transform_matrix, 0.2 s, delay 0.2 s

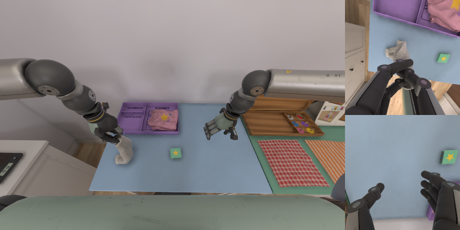R 422 -229 929, 0 8 -100, -12 99 8, 82, tips 0 -51 145, 23 49 147, 0 49 147, -23 49 147. L 367 245 994, 0 -7 -100, 14 -99 7, 0, tips 0 -5 141, 23 13 140, 0 -14 151, -23 12 140. Base. Head 0 52. Camera 130 0 1451, 62 0 -79, 0 -100 0
right matrix: -0.993 -0.119 -0.001 0.422 -0.118 0.990 0.077 -0.229 -0.008 0.077 -0.997 0.929; gripper: 0.082; thumb: 0.000 -0.051 0.145; index: 0.023 0.049 0.147; middle: 0.000 0.049 0.147; ring: -0.023 0.049 0.147
left matrix: 0.990 0.141 -0.001 0.367 0.141 -0.988 -0.066 0.245 -0.011 0.066 -0.998 0.994; gripper: 0.000; thumb: 0.000 -0.005 0.141; index: 0.023 0.013 0.140; middle: 0.000 -0.014 0.151; ring: -0.023 0.012 0.140
base: 0.000 0.000 0.000
head: -0.002 0.901

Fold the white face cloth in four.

left matrix: 0.987 0.158 -0.001 0.367 0.158 -0.985 -0.066 0.240 -0.012 0.065 -0.998 1.005; thumb: 0.000 -0.017 0.132; middle: 0.000 0.012 0.139; ring: -0.023 0.013 0.140
